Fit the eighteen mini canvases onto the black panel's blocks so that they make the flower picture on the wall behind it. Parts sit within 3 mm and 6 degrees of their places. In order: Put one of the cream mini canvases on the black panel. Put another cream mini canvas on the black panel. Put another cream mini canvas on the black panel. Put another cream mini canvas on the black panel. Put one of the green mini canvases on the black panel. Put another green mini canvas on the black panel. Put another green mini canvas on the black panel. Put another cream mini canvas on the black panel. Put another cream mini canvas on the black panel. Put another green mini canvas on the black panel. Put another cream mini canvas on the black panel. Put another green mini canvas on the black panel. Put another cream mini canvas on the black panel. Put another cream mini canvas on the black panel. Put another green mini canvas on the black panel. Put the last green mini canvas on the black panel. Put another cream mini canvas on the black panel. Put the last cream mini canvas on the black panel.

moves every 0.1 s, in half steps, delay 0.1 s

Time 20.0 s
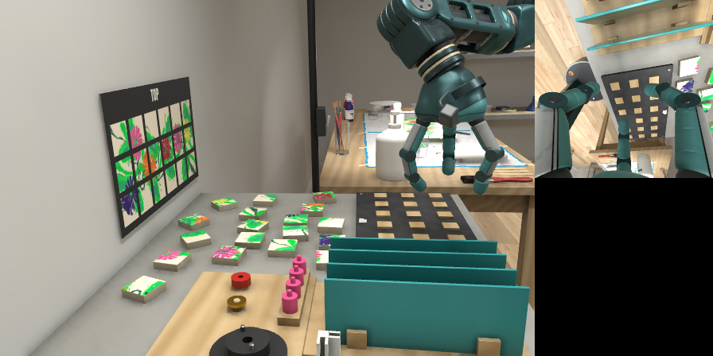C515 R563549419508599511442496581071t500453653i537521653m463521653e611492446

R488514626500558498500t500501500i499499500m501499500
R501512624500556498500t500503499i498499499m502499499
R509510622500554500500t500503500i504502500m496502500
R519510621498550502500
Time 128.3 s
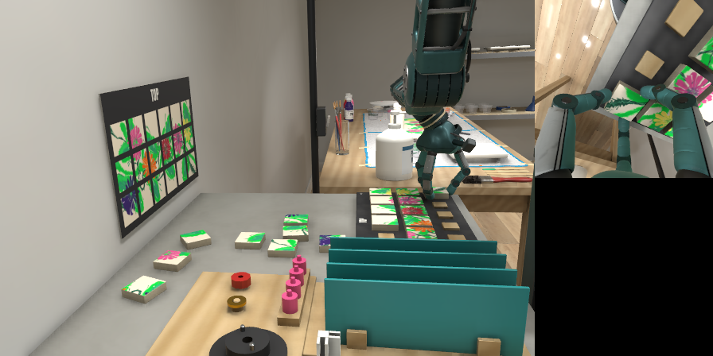C515 R593583503499600499402499518050t500471650i531518652m470517652e566515442

Ri482494494m518493494
Ri482494494m518494494
Ri482494494m518494494
Ri482494494m518494494
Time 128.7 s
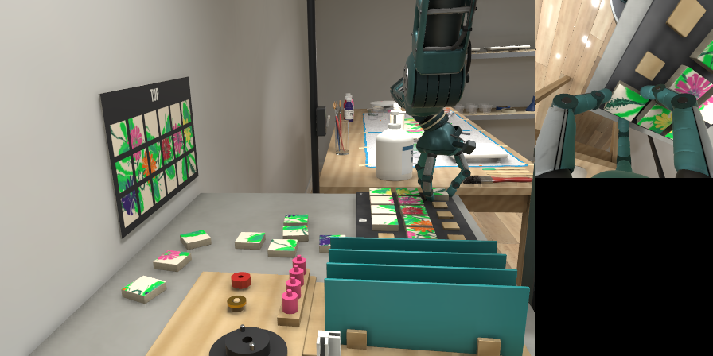C515 R593584503499600499402499518050t500471650i531518652m470517652e566515442

Rt500503499i491497498m509497498
R500498500t500501500i499500500m501500500
Rt500499500i501500500m499500500
R500496500t500498500i501501500m499501500
R500492500t500497500i501501500m499501500
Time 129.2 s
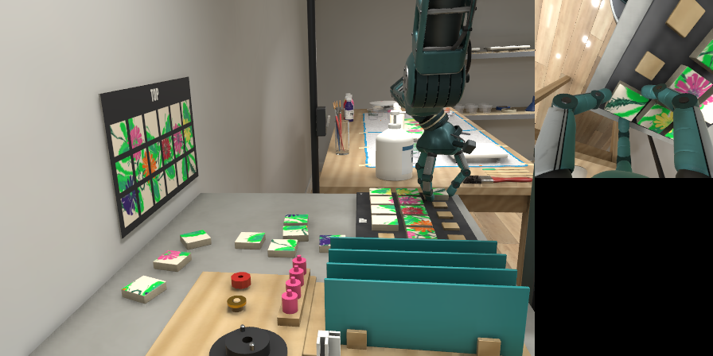C515 R593583503499600499402499518053t500470651i533519652m469518652e566515442

R500486500t500497500i502501500m498501500
R492476498500498500500t500496500i503502500m497502500
R482464491500494500500
R461462482500488500500t500495501i501500500
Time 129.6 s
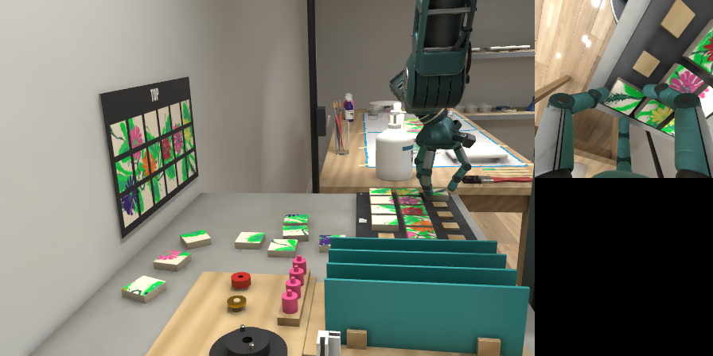C515 R591579503499600499401499517059t500466651i536521652m466519652e566515441

R435468469500482500500t500495501i499499500
R410480458500476500500t500495501
R392492449500470502500t500497501
R382498445500466502500
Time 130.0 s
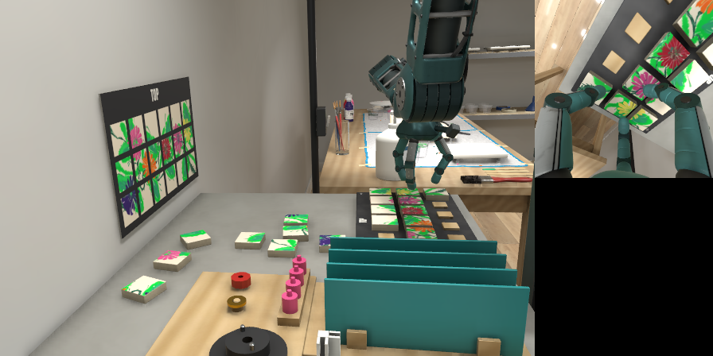C515 R576573496499600500400499502064t500461652i535520652m465520652e561519432

R380500445500466500500
R378500445500466500500
R380502445500466502500
R380502447500466502500m499500500
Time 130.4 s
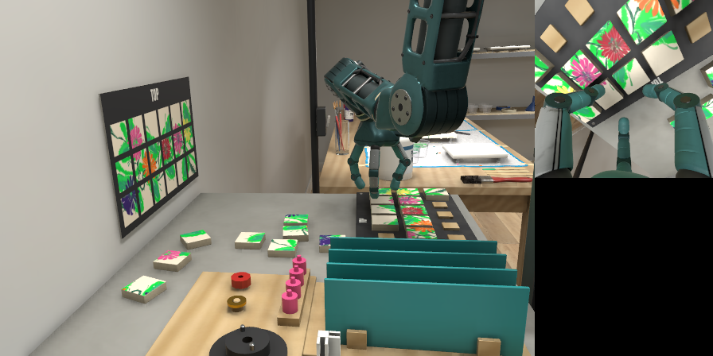C515 R550573484500600500403500477064t500460652i535520652m465520652e556522420

R378502447500464502500
R376500445500464502500
R378500445498466502500
R378502445498466502500
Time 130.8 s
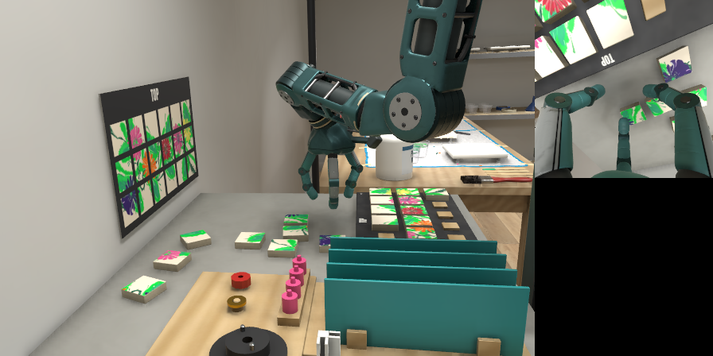C515 R525573473500600500412500452064t500460652i535520652m465520652e553522415

R376502447500466502500
R376500447500466502500
R376500447498466502500
R378500445498466502500
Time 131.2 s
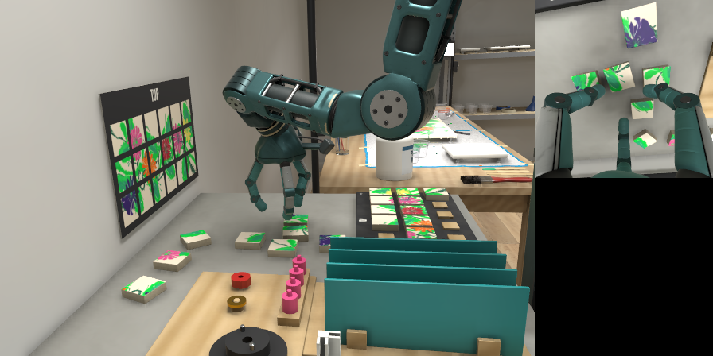C515 R499573461500600500427500432065t500460652i535520652m465520652e544521416

R378500445500466502500
R376502445500466500500
R376508445500466500500
R386516449498468502500
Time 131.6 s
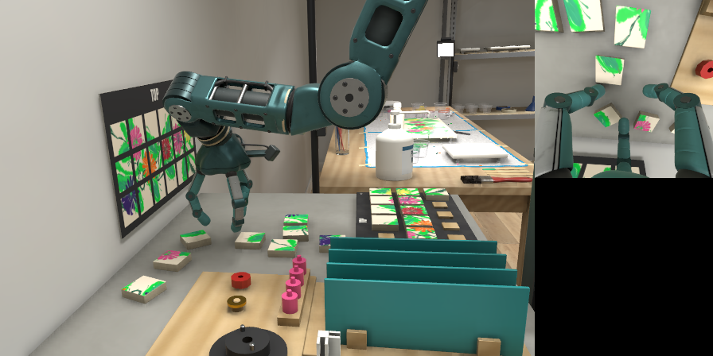C515 R473574449501600500446501416065t500460652i535520652m465520652e529516416

R400526456498472502500
R423526465500478502500
R449518476500484502500
R472510489
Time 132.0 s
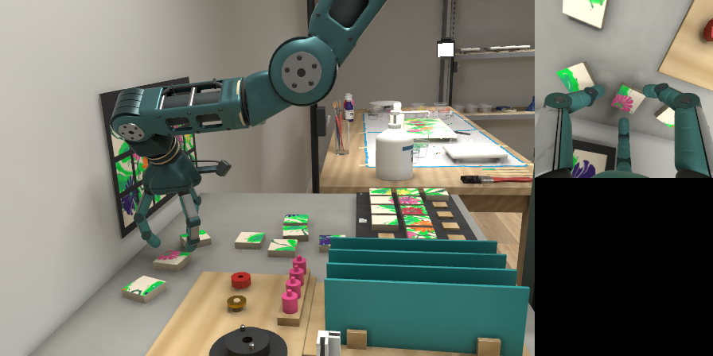C515 R453579441501600500463500407065t500460652i535520652m465520652e511507414

R490506496
hold
hold
R500500502
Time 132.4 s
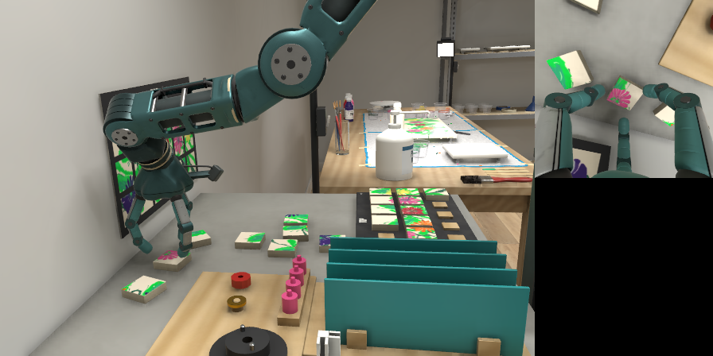C515 R451580440500600500465500406065t500460652i535520652m465520652e508504414

hold
hold
R502510500500498500500
R502520500
R502524500
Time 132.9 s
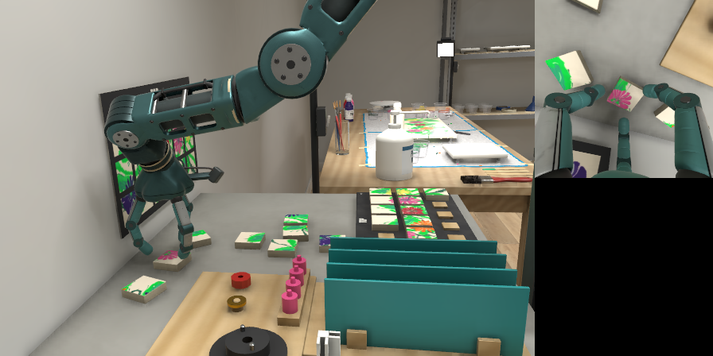C515 R451581440500600500466500406065t500460652i535520652m465520652e508504414

R500522500
R500518500
R500512500
R500506500
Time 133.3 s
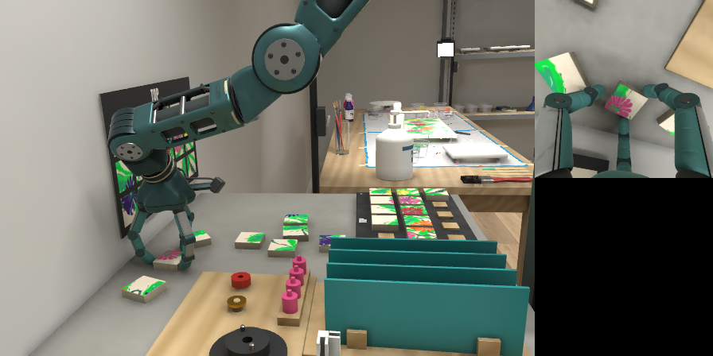C515 R451586440500600500466500406065t500460652i535520652m465520652e506503414

hold
hold
Rt500503500i498499500m502499500
Rt500505500i496498500m504498500
Rt500505500
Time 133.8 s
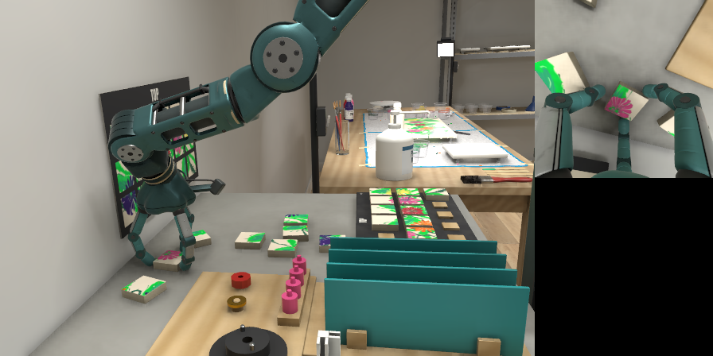C515 R451586440500600500466500406062t500461652i534520652m465520652e505502414

Rt500505500i496498500m504498500
Rt500501500i499500500m501500500
Rt500503499i495497499m505497499
Rt500507498i489494497m511494497
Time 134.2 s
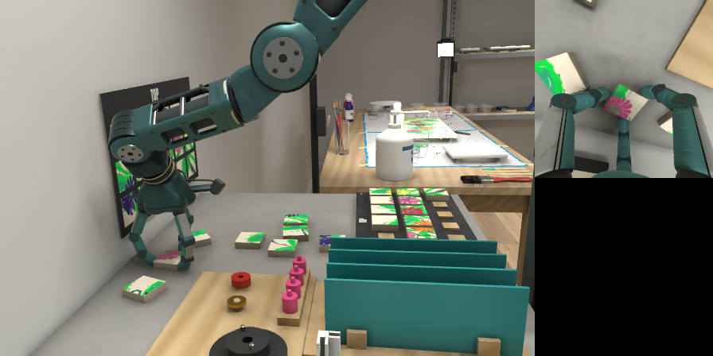C515 R451586440500600500466500406056t500466652i532519652m468519652e505502414

Rt500512496i483490494m517490494
hold
hold
R500498500t500506498
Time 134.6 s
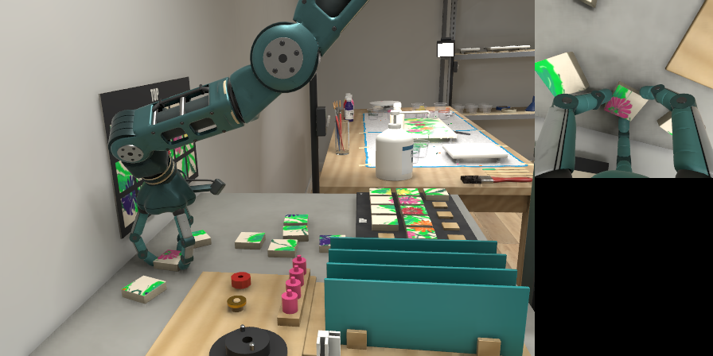C515 R451586440500600500466500406050t500472650i531518652m469518652e505502414

R500490500i484491494m516491494
R500480500500502500500
R502466502502508502500
R506456504504516504500
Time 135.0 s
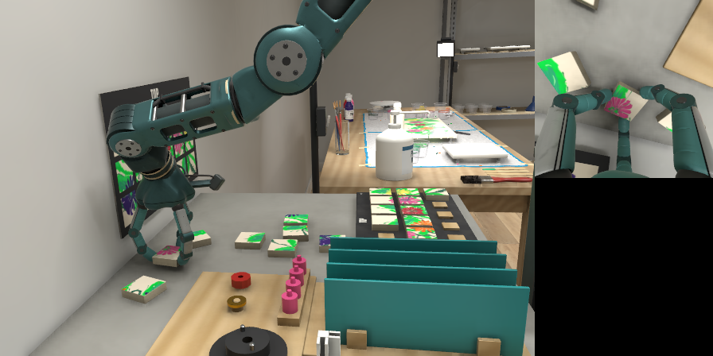C515 R451583440500600500465500406050t500472650i530518652m469518652e506503414

R510452508504534510500
R513452513503552516500
R517454519503566524500
R521456521503574534500i484492494m516492494
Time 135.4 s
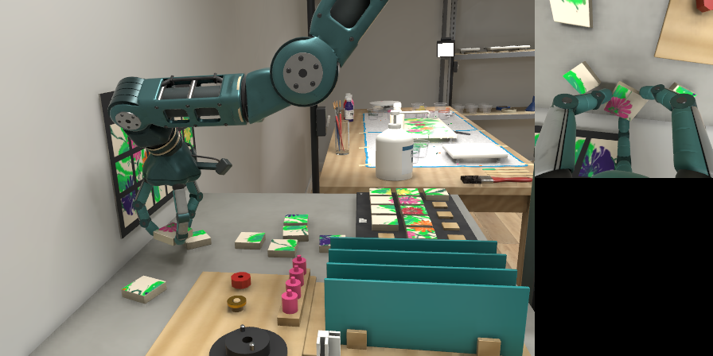C515 R453573442491599504439498421049t500472650i530518652m469518652e512507414

R523456521500570548500i484492494m516492494
R523456519497564560500i484492494m516492494
R523466519491566562500i484492494m516492494
R523476519482572555500i484492494m516492494
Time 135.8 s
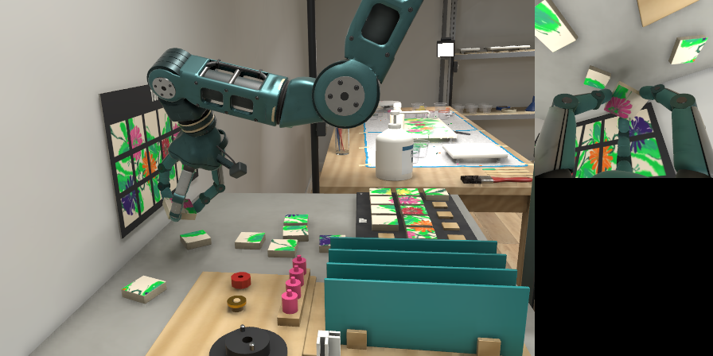C515 R457564447459590516414468460049t500472650i530518652m469518652e526515414

R519486521472578545500i483492494m517492494
R515492523464578536500i483492494m517492494
R513498521463568526500i483492494m517492494
R513504519465556516500i483492494m517492494
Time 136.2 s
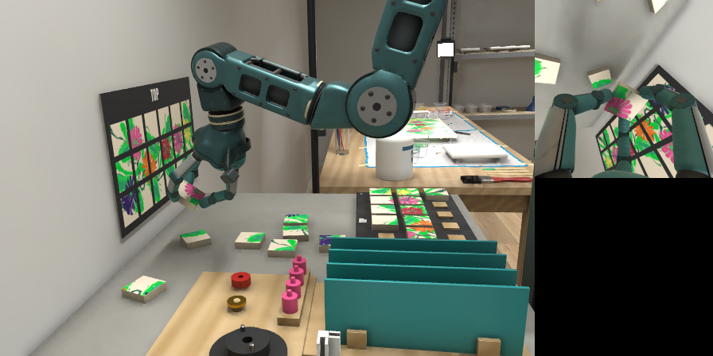C515 R461561451444579526423439518049t500472650i530518652m469518652e538520415

R509518512474538505500i483492494m517492494
R506532508480522495500i483492494m517492494
R502526504488510493500i483492494m517492494
Ri483492494m517493494
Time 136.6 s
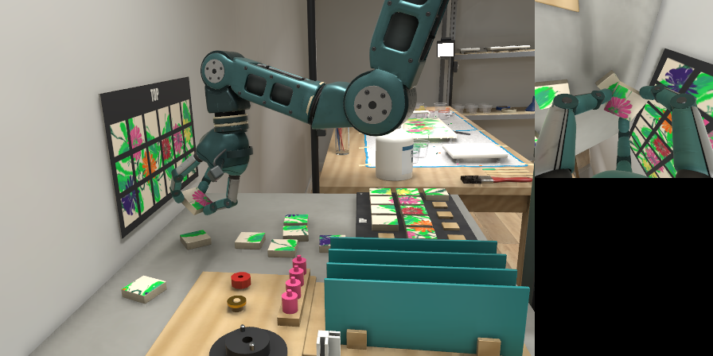C515 R463565454449582525432444547049t500472650i530518652m469518652e538519417

Ri483493494m517493494
R500500498t500505498i483493494m517493494
Ri483493494m517493494
Ri483493494m517493494 B494500500
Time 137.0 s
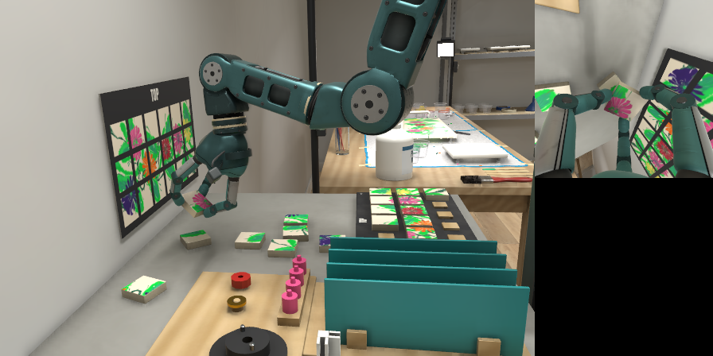C515 R463566454450583525432444548050t500472650i530518652m469518652e538519418

Ri483493494m517493494 B484500500
Ri483493494m517493494 B472500502
Ri483493494m517493494 B461500505
Ri483493494m517493494 B452499506
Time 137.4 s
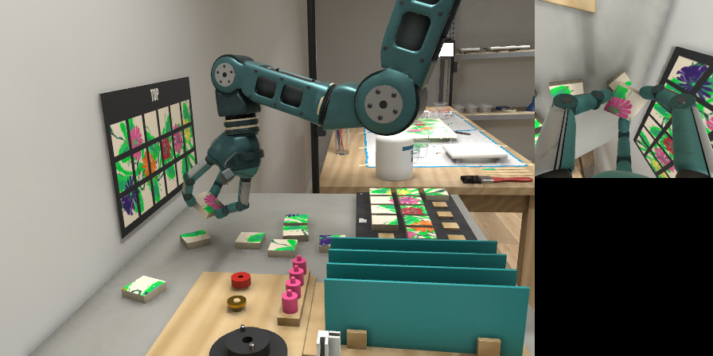C515 R470566453451583525432445549050t500471650i530518652m469518652e544519417

Ri483493494m517493494 B444499505
Ri483493494m517493494 B438499503
Ri483493494m517493494 B434499502
Ri483493494m517493494 B433499502
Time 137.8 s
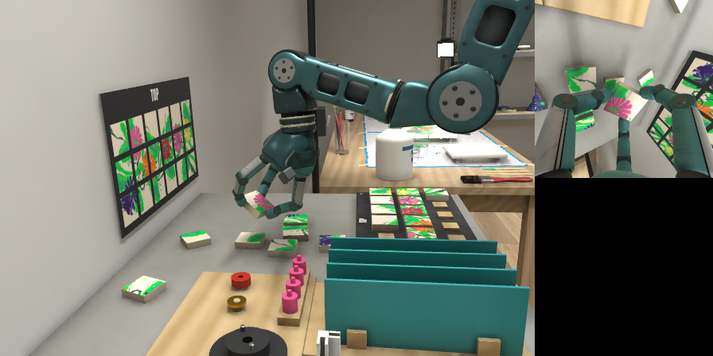C515 R495566447450583525432444548050t500471650i530518652m469518652e566519412

Ri483493494m517493494 B434499501
Ri483493494m517494494 B437499500
Ri483493494m517494494 B441499499
Ri482494494m517494494 B448499499
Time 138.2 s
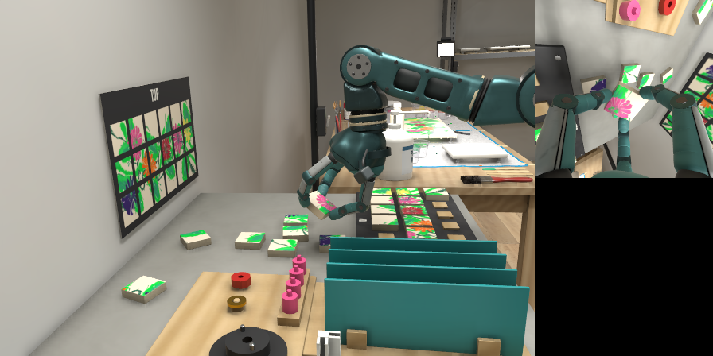C515 R523566441450583525432444548050t500471650i530518652m469518652e594519406

Ri482494494m518494494 B456499498
Ri482494494m518494494 B467499498
Ri482494494m518494494 B478499498
Ri482494494m518494494 B489499498
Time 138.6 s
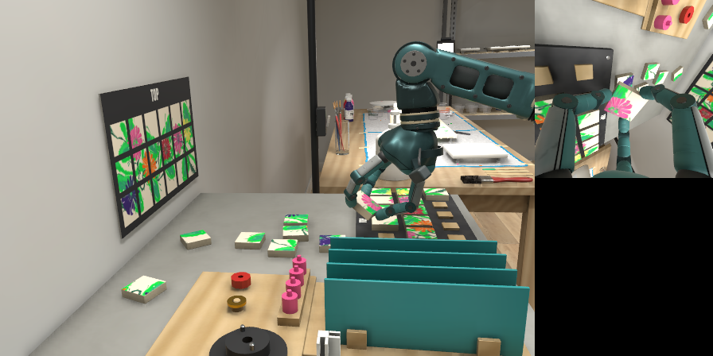C515 R540565438449583525432444548050t500471650i530518652m469518652e613519403

Ri482494494m518494494
Ri482494494m518494494
Ri482494494m518494494
Ri482494494m518494494
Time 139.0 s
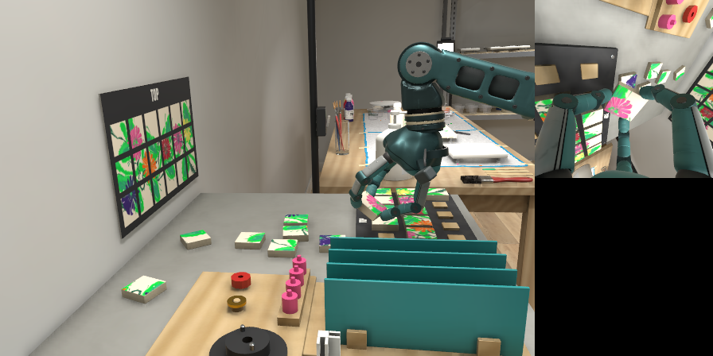C515 R541566438450583525432444548050t500471650i530518652m469518652e616519402

Ri482494494m518494494
Ri482494494m518494495
Ri482494494m518494495
Ri482494494m518494495
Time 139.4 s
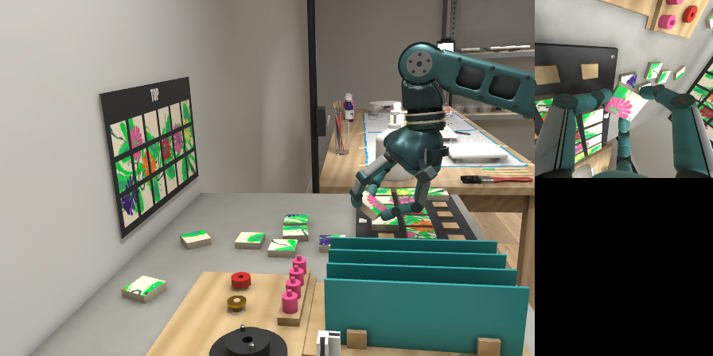C515 R541566438450583525432444548050t500471650i530518652m469518652e616519402

Rt500505499i482494494m518494494
Ri482494494m518494494 B500500500
R504486500498506506500i482494494m518494494
R506470502495514514500i482494494m518494494
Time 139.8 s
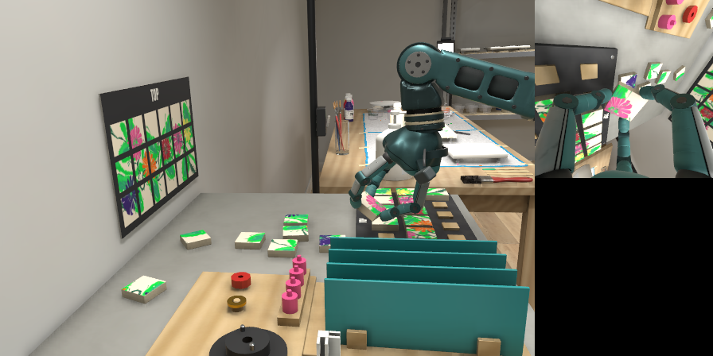C515 R541566438450583525433444548050t500471651i530518652m469518652e616519402

R510474508487530513500i482494494m518494494
R511494515474548509500i482494494m518494494
R513510519460562502500i482494494m518494494
R513520523452572494500i482494494m518494494
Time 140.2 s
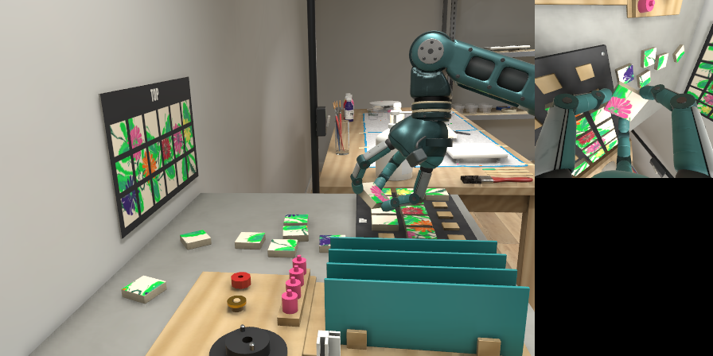C515 R543562440450582528454448572050t500471651i530518652m469518652e618520403

R515530525449572480500i482494494m518494494
R515538525449568466500i482494494m519494494
R513544523454560460500i481494494m519494494
R511546521462550458500i481494494m519494494
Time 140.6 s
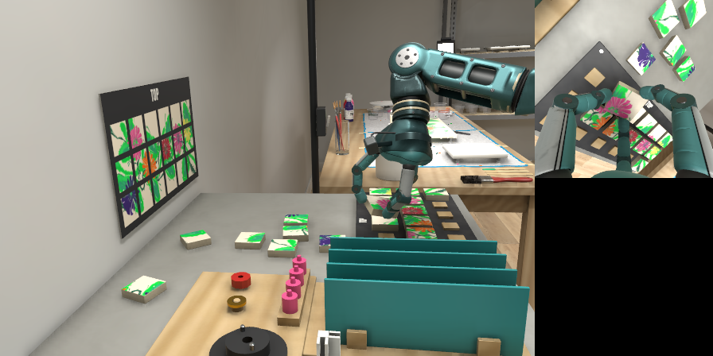C515 R547569445478597514494484599050t500471651i530518652m469518652e612516412

R509536516473538467500i481494494m519494494
R508522508487528481500i481494494m519494494
R506512502496516492500i481494494m519494494
R502506500i481494494m519494494
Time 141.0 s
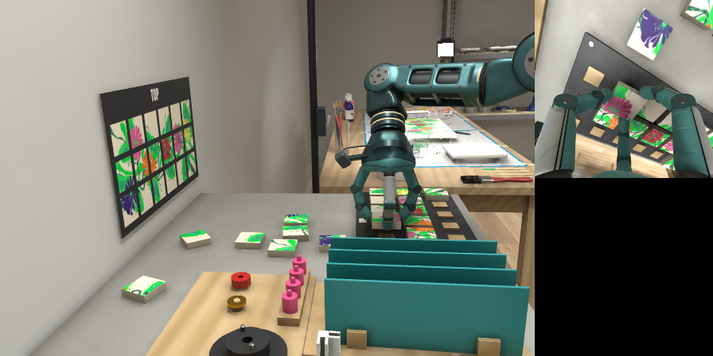C515 R549576447500600500518500598050t500471651i530518652m469518652e602508422

Ri481494494m519494494
R500502500i481494494m519494494
Ri481494494m519494494
Ri481494494m519494494
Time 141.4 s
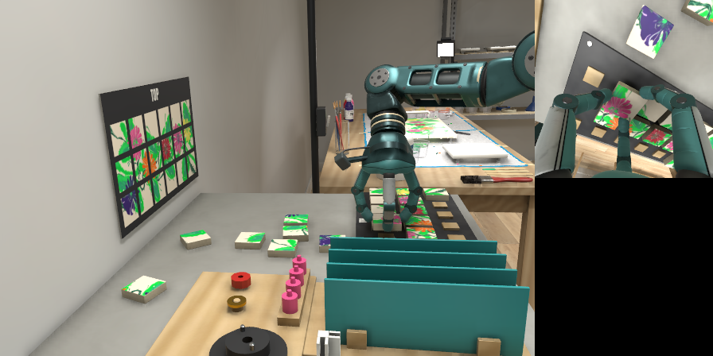C515 R549577447500600500519500598050t500471651i530518652m469518652e602508422

Ri481494494m519494494
R500506500498500496500i481494494m519494494
R498516500498500490500i481495494m519494494
R496520500499500488500i481495494m519494494
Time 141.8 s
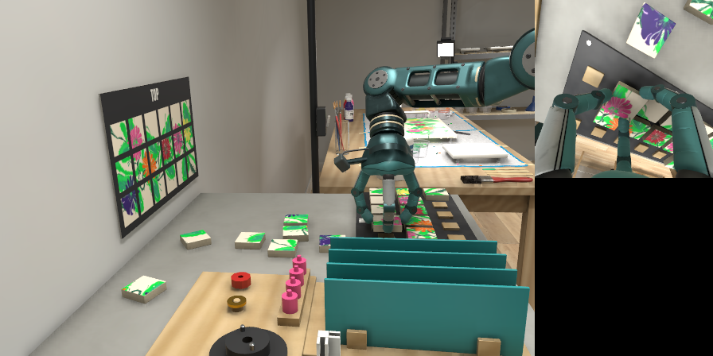C515 R550578447502600499519500598050t500471651i530518652m469518652e601507423

R496518500498500490500i481495494m519494494
R496514500500500492500t500504499i481495494m519494494
R500512500500500496500i481495494m519494494
R502508500i481495494m519495494
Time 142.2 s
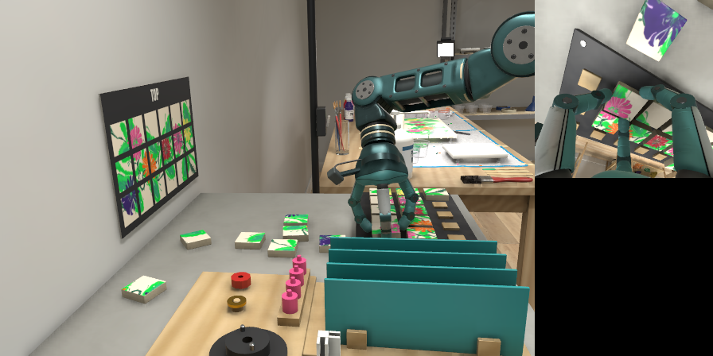C515 R549582447510600499519499598050t500471651i530518652m469518652e596503426

R500504500i481495494m518495494
R500504500t500505498i482495494m518495494
Ri482495494m518495494
Ri482495494m518495495
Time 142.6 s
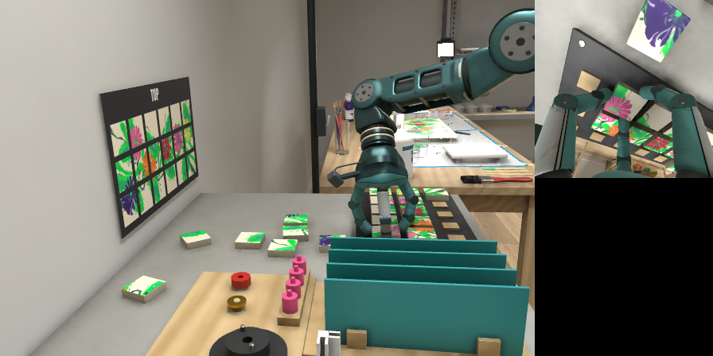C515 R549583447509600499519499598050t500471651i530518652m469518652e595501427

Ri481495494m518495495
Rt500504499i484494495m516495496
R500500500t500502499i492498498m508498498
Rt500499500i501500500m500500499
Rt500499500m499500500
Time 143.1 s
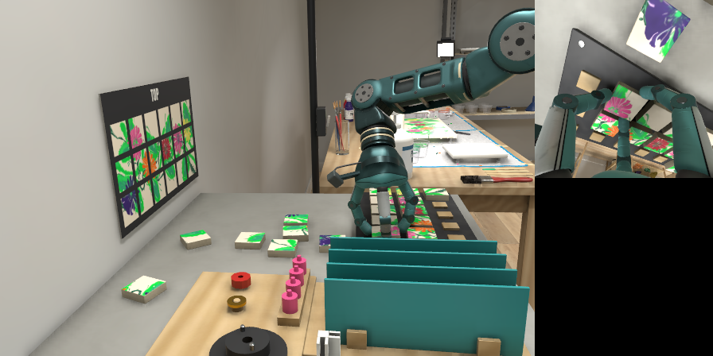C515 R549583448509600499519499598051t500471651i531518652m469518652e595501427

R500498500t500498500i501501500m499501500
R500492500t500498500i501501500m498501500
R500486500t500497500i502501500m497502500
R500478500500502500500t500498500
